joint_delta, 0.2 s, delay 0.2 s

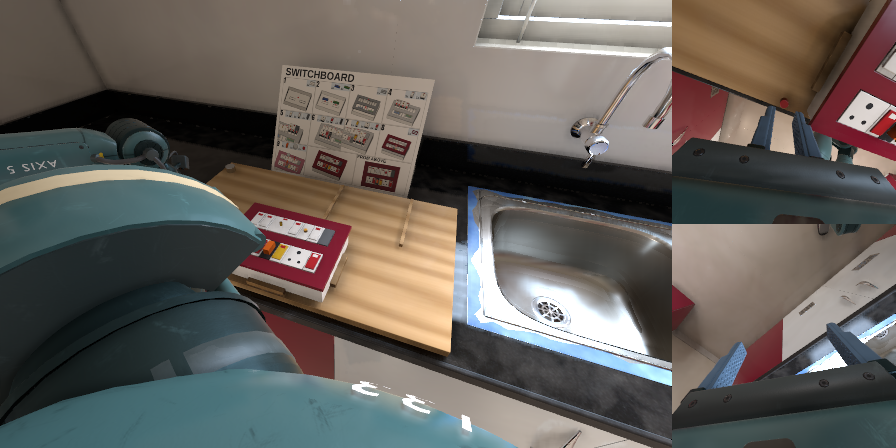R joints 116 2 85 76 65 100 99, 390 -546 301, 0 0 -100, 0 100 0, 110. L joints 78 139 -92 131 -90 77 30, 120 509 77, 0 0 -100, 61 -79 0, 25. Torso joints 385. Base. Head 47 43. Camera 85 61 468, 49 54 -69, 74 -68 0

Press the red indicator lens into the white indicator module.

L498485448493466458509500 B500500500 E499500
